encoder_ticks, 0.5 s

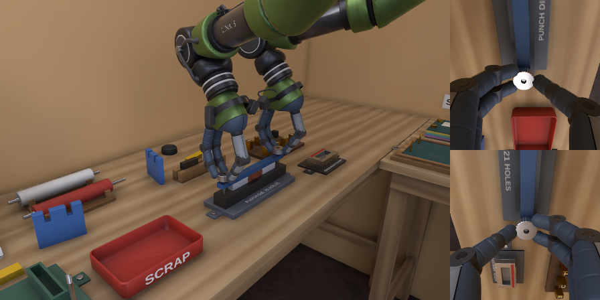R joints -14 28 45 6 -112 8, 521 -97 81, 0 1 -100, 99 12 0, 16, tips 0 -17 145, 12 16 145, -12 16 146. L joints -16 28 44 5 -112 8, 521 87 83, 1 1 -100, -99 14 -1, 16, tips 0 17 145, 12 -16 146, -12 -16 146. Torso joints 816. Base. Camera 121 535 368, 62 -69 -37, -75 -67 0
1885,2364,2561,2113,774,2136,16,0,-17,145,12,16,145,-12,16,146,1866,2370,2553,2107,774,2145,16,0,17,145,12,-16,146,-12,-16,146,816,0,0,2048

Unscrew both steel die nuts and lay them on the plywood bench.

1785,2275,2701,1664,923,1393,2,0,-6,141,12,10,144,-12,8,143,1946,2245,2748,2472,988,2828,1,0,6,140,12,-9,143,-12,-7,143,816,0,0,2048
